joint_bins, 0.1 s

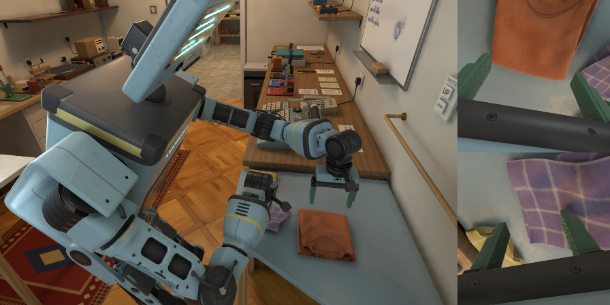R joints 69 3 -69 99 39 -78 96, 410 144 777, 16 48 -86, -27 -82 -50, 65. L joints 95 13 -58 71 59 -106 -42, 597 97 870, 0 0 -100, -100 0 0, 100. Torso joints 393. Base. Camera 423 -556 1459, -18 82 -55, 98 19 -4

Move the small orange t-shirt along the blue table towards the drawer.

128 128 128 127 128 129 127 150 128 128 128 128 128 128 128 231 128 128 128 128
